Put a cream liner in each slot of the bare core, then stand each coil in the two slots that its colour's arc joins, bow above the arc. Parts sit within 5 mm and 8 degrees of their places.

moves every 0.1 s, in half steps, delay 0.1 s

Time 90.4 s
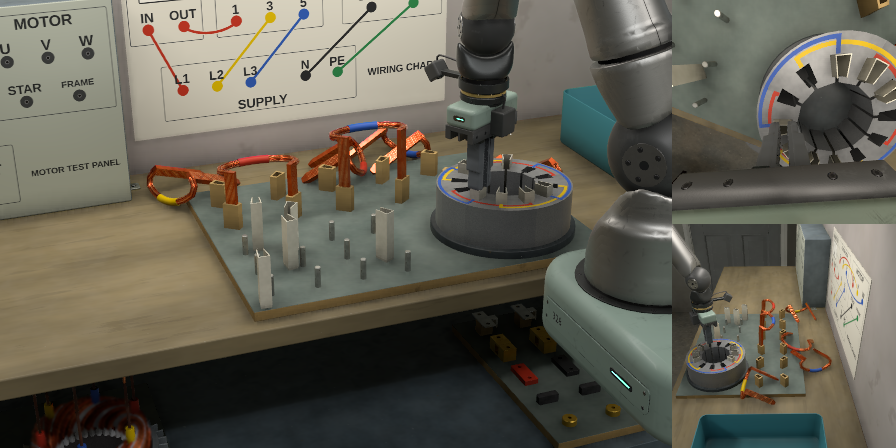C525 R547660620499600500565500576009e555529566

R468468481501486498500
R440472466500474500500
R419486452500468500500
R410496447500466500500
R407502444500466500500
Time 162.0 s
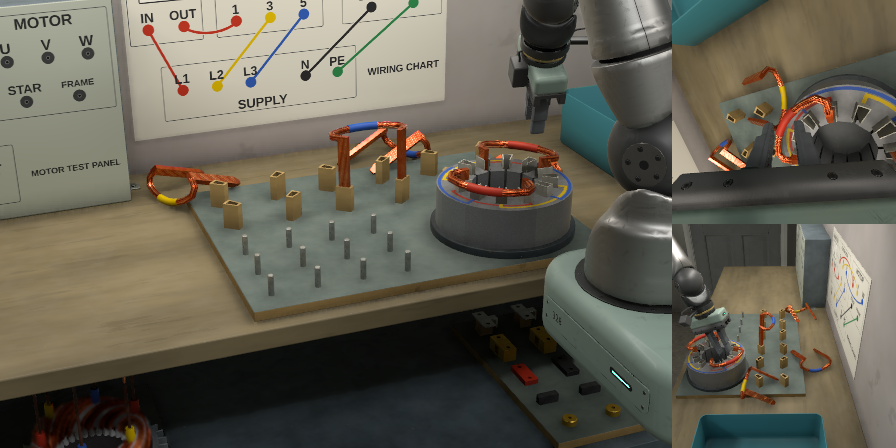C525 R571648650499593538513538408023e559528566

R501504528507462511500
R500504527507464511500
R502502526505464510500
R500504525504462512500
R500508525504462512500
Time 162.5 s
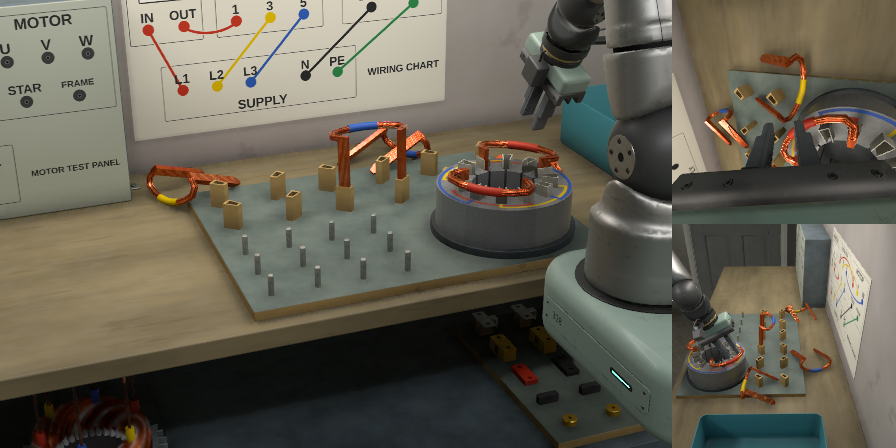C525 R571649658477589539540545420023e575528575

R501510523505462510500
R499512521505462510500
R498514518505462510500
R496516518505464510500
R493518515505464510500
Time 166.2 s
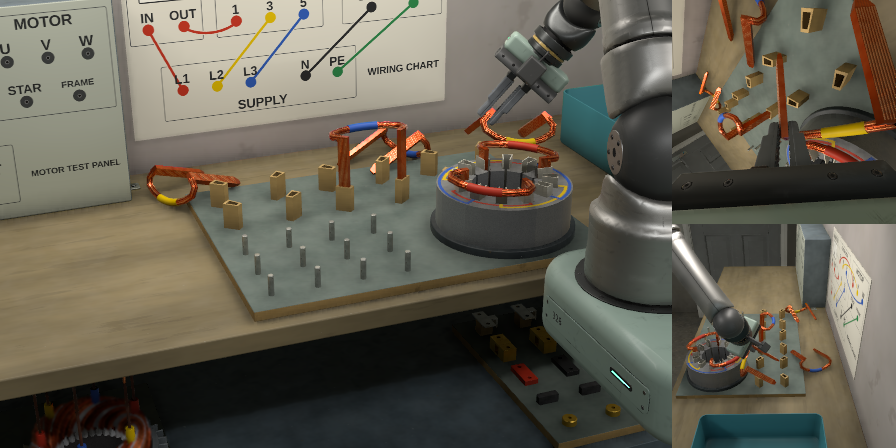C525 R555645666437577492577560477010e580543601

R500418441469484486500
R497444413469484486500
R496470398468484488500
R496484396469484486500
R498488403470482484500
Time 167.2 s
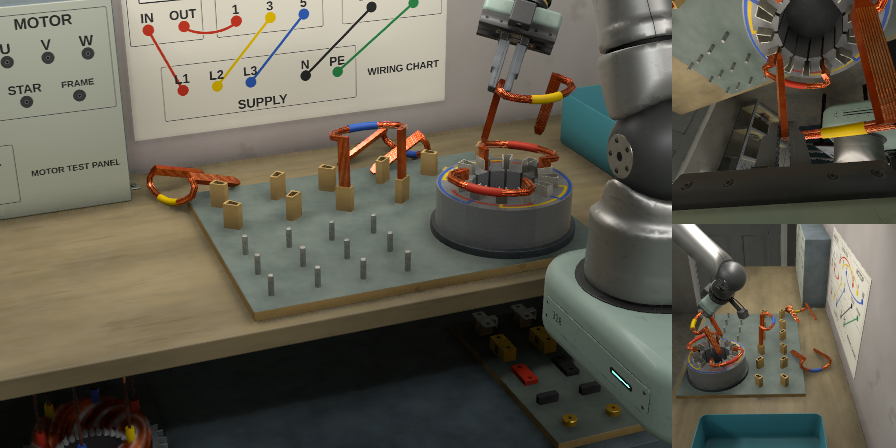C525 R554627623473571435596518480010e570534586

R502524448475484481500
R502534469478488484500
R502536486481490487500
R503524499490494491500
hold
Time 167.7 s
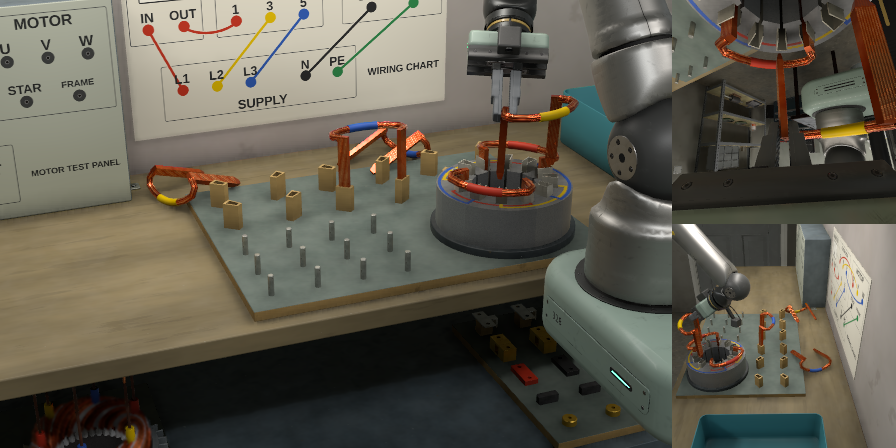C525 R555633613490560420599502489010e565539592

hold
R500498500500500500500
R500500500
R498504499497500495500
R497510501497498491500
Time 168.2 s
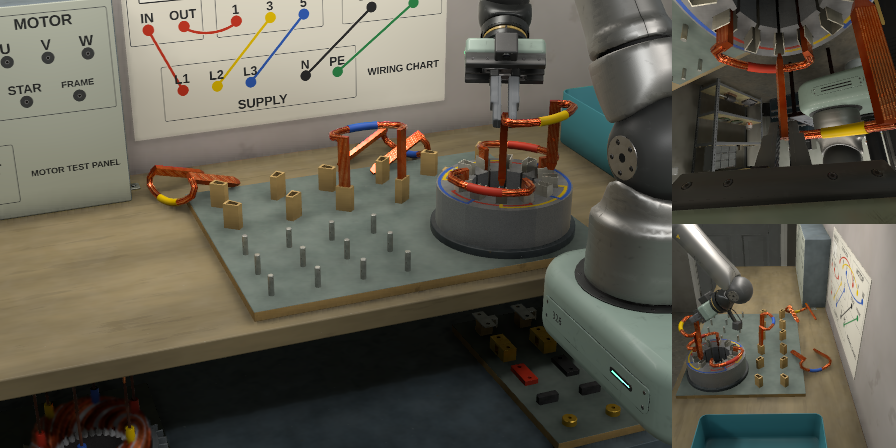C525 R554635614491559420599500490010e564540593

R497514501
R498516499
R502518501499500502500
R503518503497500503500
R505522504497500503500
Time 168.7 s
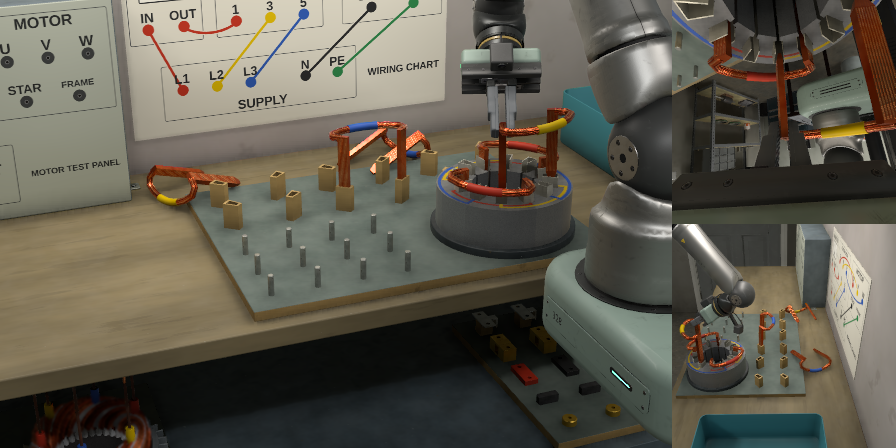C525 R554639614494558419600497491010e562543595

R504532501499500504500
R504544501
R502552501
R502552501
R502548501502500501500
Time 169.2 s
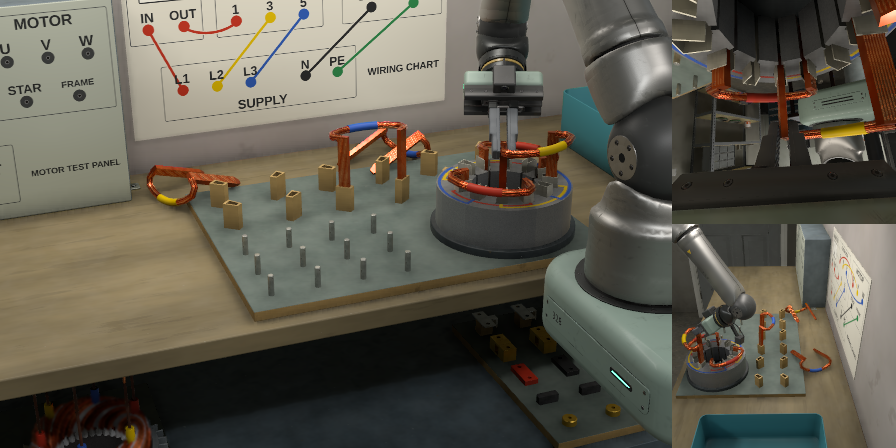C525 R555648614493556418600499490010e561548601

R502540501
R502528501
R502516501502500501500
hold
hold
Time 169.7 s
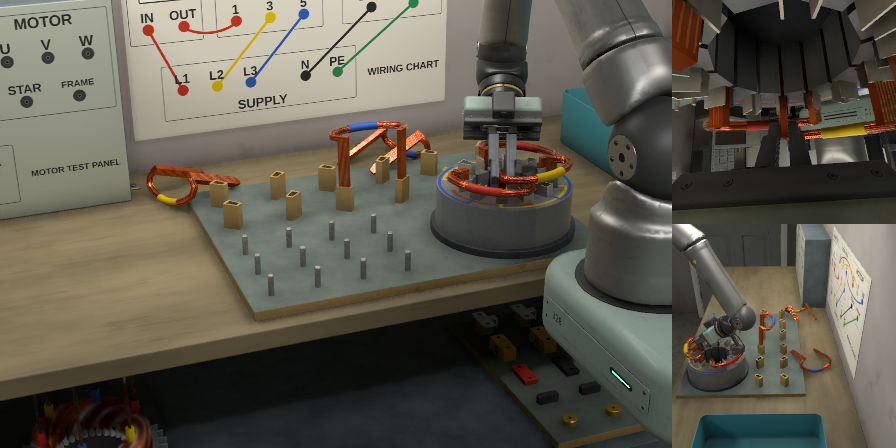C525 R555656614492557418600500490010e559552605

R501506503500500500510
R502506501502500501509
R500500500
R500480506501500498500
R501464517501500498504
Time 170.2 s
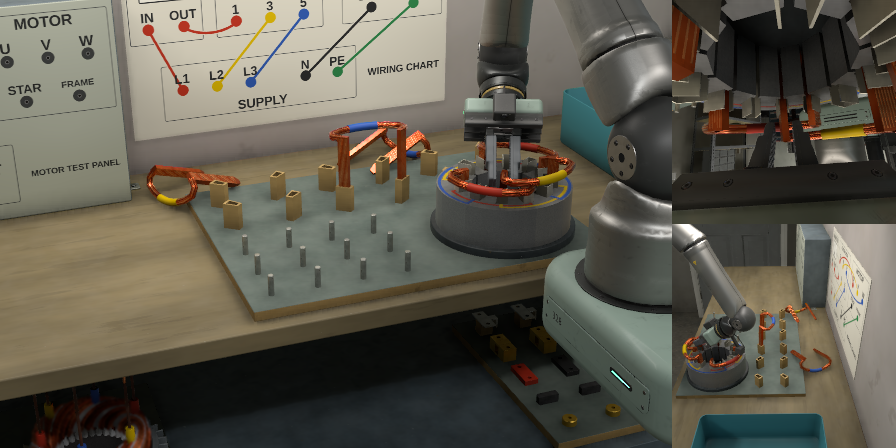C525 R555656614492557418600500490019e560552604

R505456537502496501500
R506454552504490501500
R505464554508480501500
R505478544515470501500
R499490542516466501500
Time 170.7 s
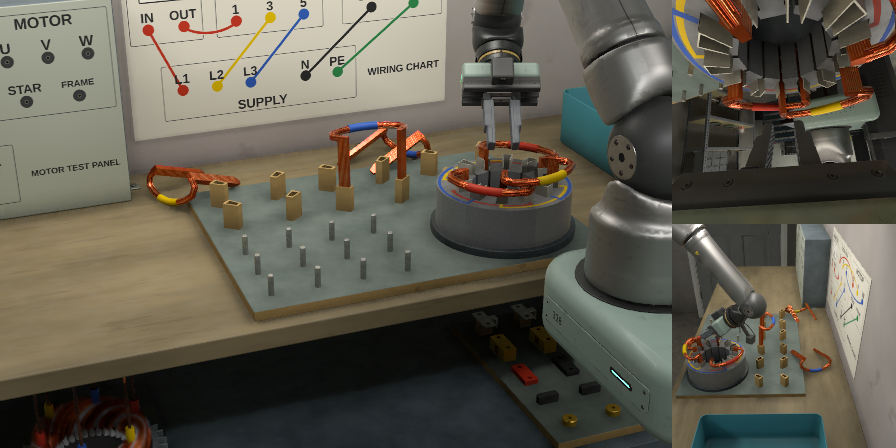C525 R556646624498561420600500498023e560550603

R496498543516466501500
R496502545516466501500e490504499
R496506545516464501500
R496510545516464501500
R492512544516466501500
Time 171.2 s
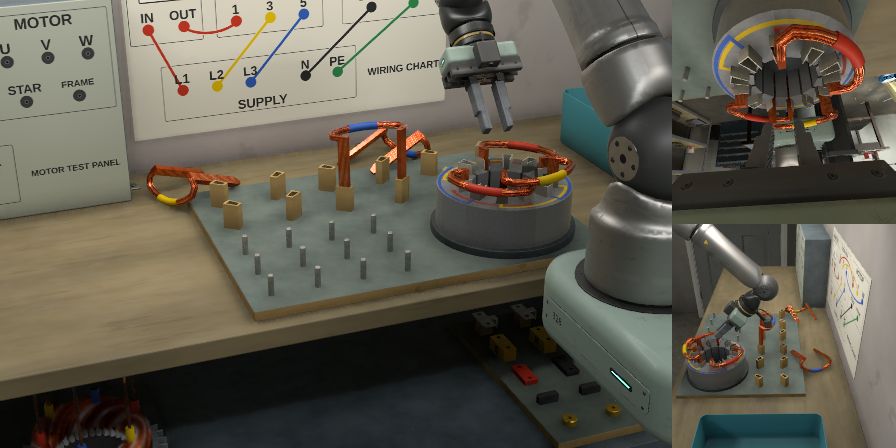C525 R555645638524573436594499534023e556551602

R491510546516466501500
R493512546516464501500
R491512546518464502500
R491510546518466502500
R491510547516466501500
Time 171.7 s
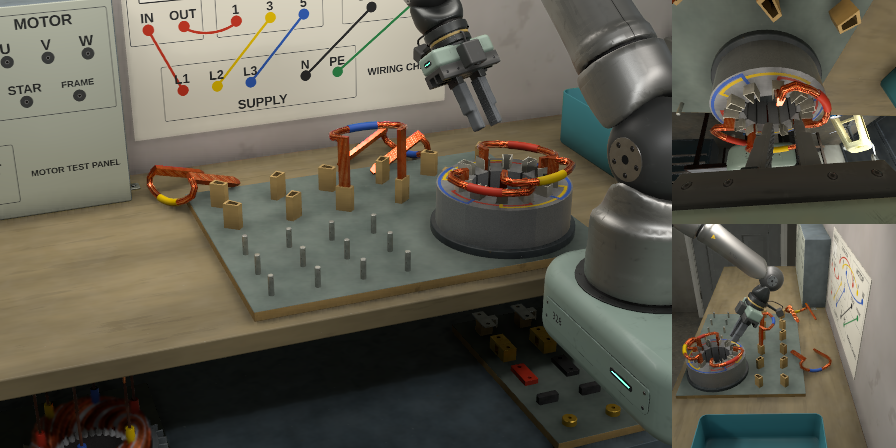C525 R553648649539581457580493560023e552552601

R491510547516464501500
R489510547518464502500
R489508547518466504500
R488510549516466501500
R489510547516466501500
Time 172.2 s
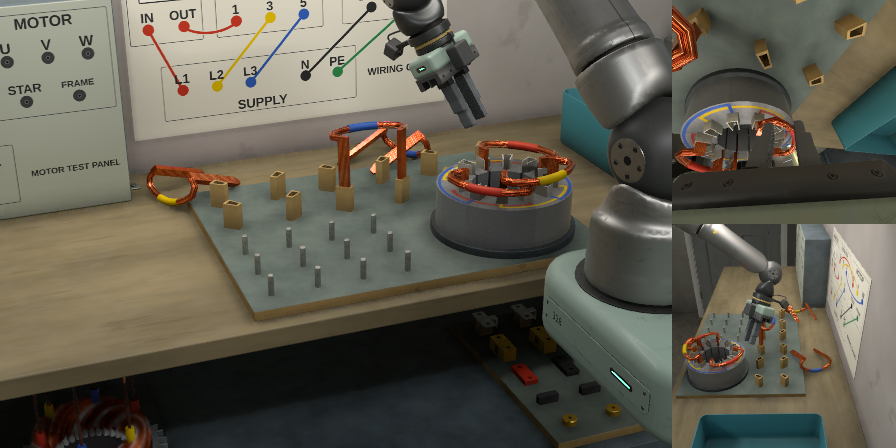C525 R550651663548587488554482582023e548552598

R487510546516464501500
R487508546516464503500
R484510548513466506500
R484510548509466511500
R484510548503466516500
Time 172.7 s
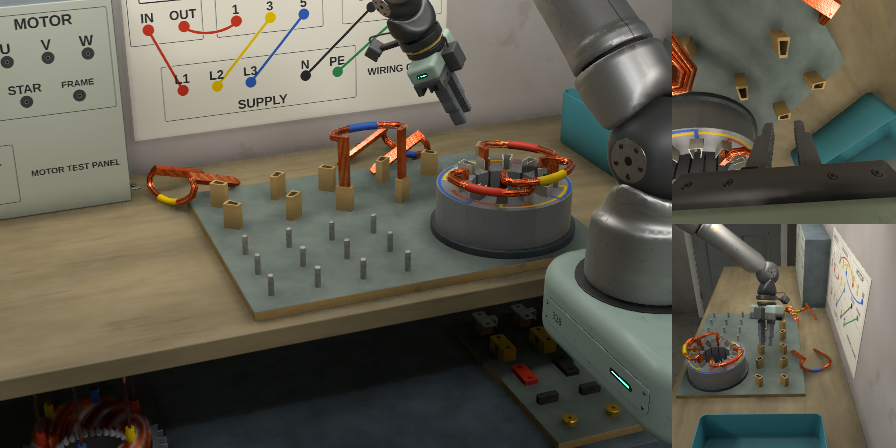C525 R547653675545588513528472592023e548551597

R483510545501466517500
R481510546501464517500
R479510546503464518500
R481510544503466518500
R481510544501466517500
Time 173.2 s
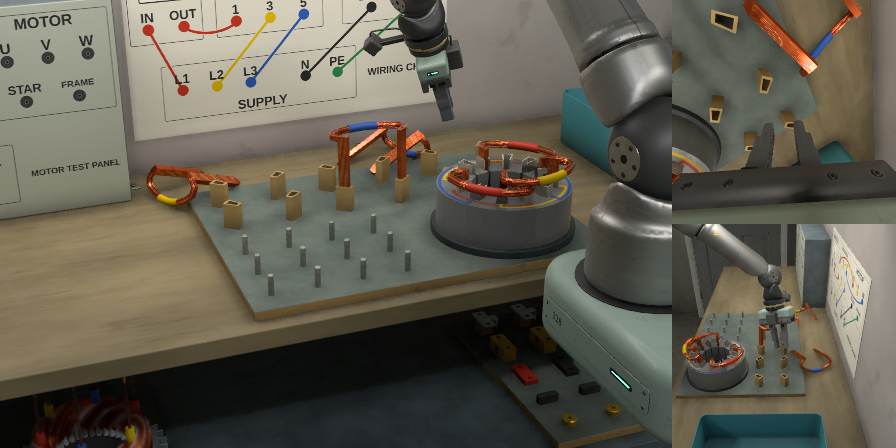C525 R542656688524593527500472596023e555551602

R479510544501464517500
R479508544501464517500
R480510542500466519500
R481510544500466519500
R480510542501466517500
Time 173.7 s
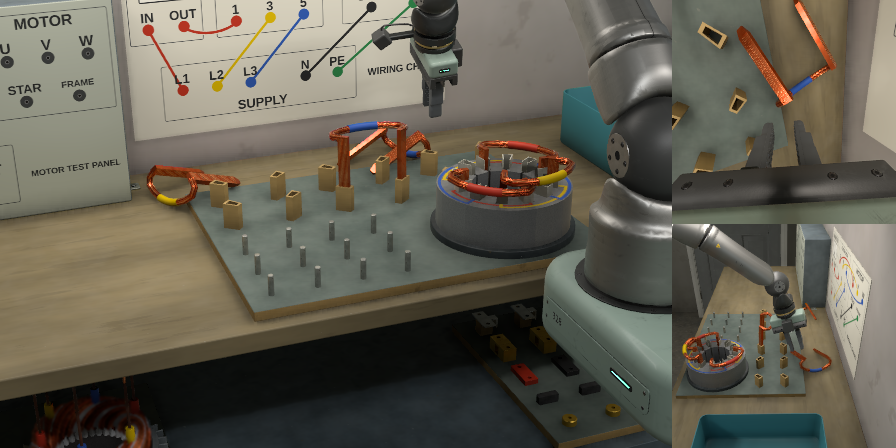C525 R536659700499595531473470592023e568556610

R478510541501464517500
R479510539501464517500
R481510540501466517500
R477512539501466517500
R476516536503464518500
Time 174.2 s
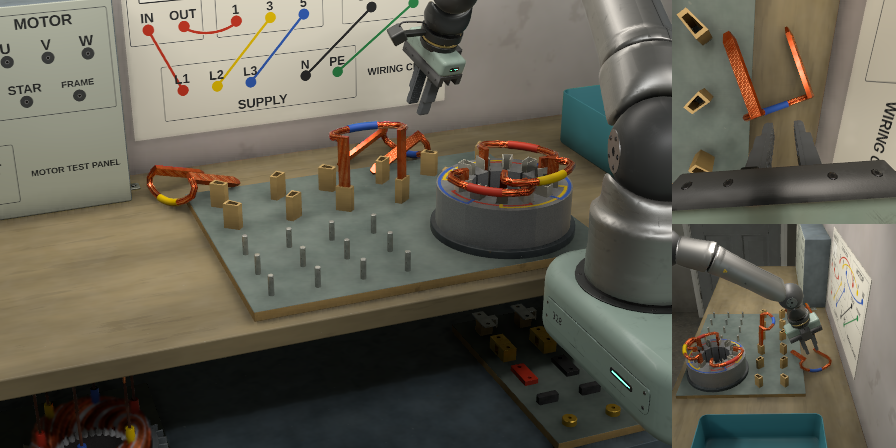C525 R531661711475593527450464579023e581569621

R476518534503464518500
R475518532501466517500
R477518526499470515500
R482516517500476513500
R489508509501488509500
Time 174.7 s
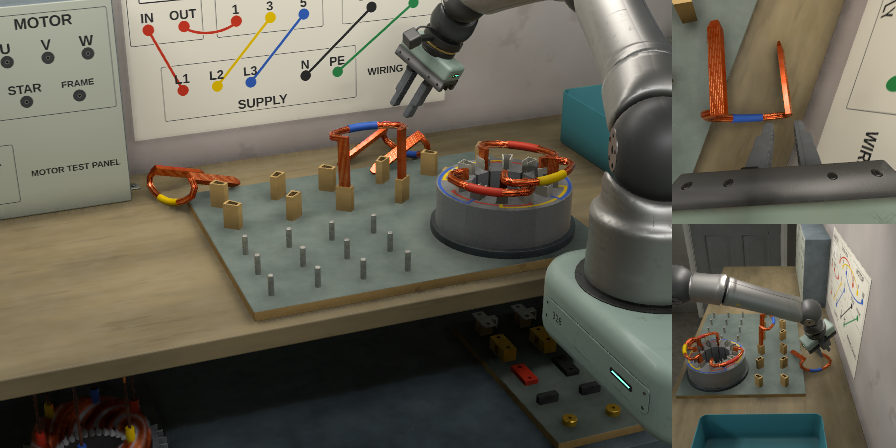C525 R524666721452587514433454558023e585595631

hold
hold
R500502500500500500500
hold
R498502499
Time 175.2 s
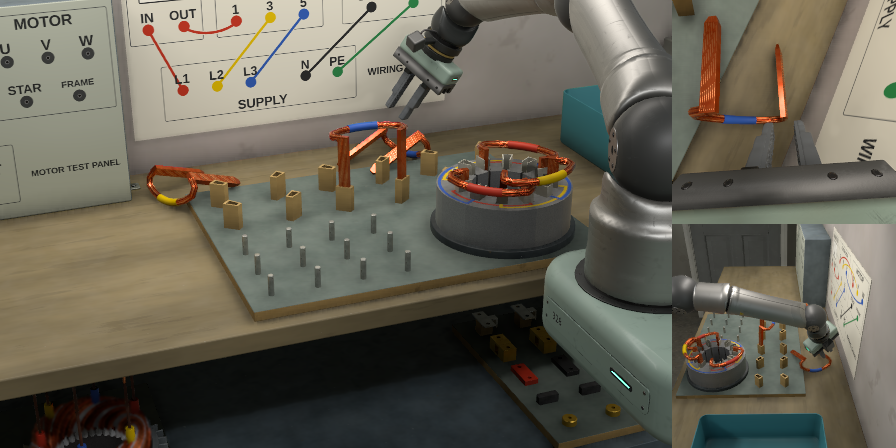C525 R523667721450585513433451556023e585596632

R491514501
R482530505501500498500
R477538505
R479534506
R484530505
